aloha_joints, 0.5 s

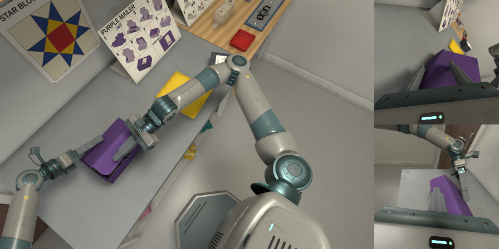R joints 85 41 -80 122 -99 40 7, 564 37 174, 24 82 -53, 97 -25 4, 0. L joints 87 37 -95 79 -35 47 -13, 719 50 93, 6 -87 -50, -50 -46 74, 80. Torso joints 595. Base. Camera 249 42 911, 24 -33 -91, -79 -62 1
[1.520, 0.651, -1.664, 1.383, -0.616, 0.816, -0.220, 0.63, 1.482, 0.718, -1.390, 2.133, -1.722, 0.702, 0.130, 0.00, 0.595, 0.000, 0.000, 0.000]

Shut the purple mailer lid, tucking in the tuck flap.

[1.507, 0.646, -1.663, 1.376, -0.618, 0.814, -0.231, 0.63, 1.402, 0.708, -1.417, 2.079, -1.760, 0.658, 0.059, 0.00, 0.594, 0.000, 0.000, 0.000]
